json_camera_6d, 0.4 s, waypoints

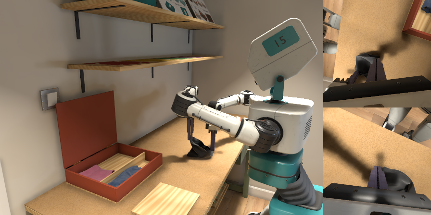R 303 244 1383, 1 97 24, -28 24 -93, 4. L 156 165 1276, 0 97 24, -100 -2 8, 2. Base. Camera 596, -1 -97 -25
{"right": {"position": [0.303, 0.244, 1.383], "rotation": [0.959, 0.064, -0.277, -0.284, 0.236, -0.929], "gripper": 0.004}, "left": {"position": [0.156, 0.165, 1.276], "rotation": [-0.082, 0.237, -0.968, -0.997, -0.019, 0.080], "gripper": 0.002}, "base": [0.000, 0.000, 0.000]}

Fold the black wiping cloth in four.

{"right": {"position": [0.306, 0.224, 1.380], "rotation": [0.974, 0.047, -0.222, -0.226, 0.245, -0.943], "gripper": 0.003}, "left": {"position": [0.160, 0.160, 1.270], "rotation": [-0.119, 0.243, -0.963, -0.993, -0.019, 0.118], "gripper": 0.003}, "base": [0.000, 0.000, 0.000]}
